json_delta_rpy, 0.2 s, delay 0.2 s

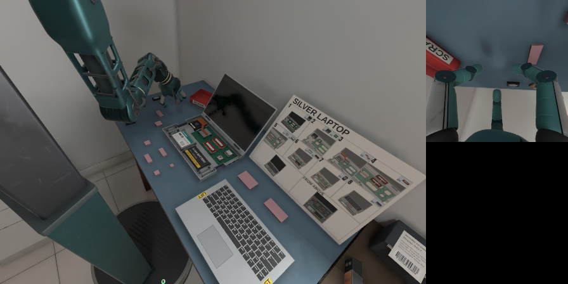R 482 141 859, 32 27 -91, -48 87 9, 62, tips 0 -40 152, 34 20 152, -34 20 152. Base. Camera -140 -401 1419, 63 29 -72, 49 -87 8

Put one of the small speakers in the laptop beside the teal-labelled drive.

{"arm": {"position": {"x": 7.3, "y": 39.6, "z": -0.5}, "rotation": {"roll": -1.3, "pitch": 3.3, "yaw": 1.5}}}
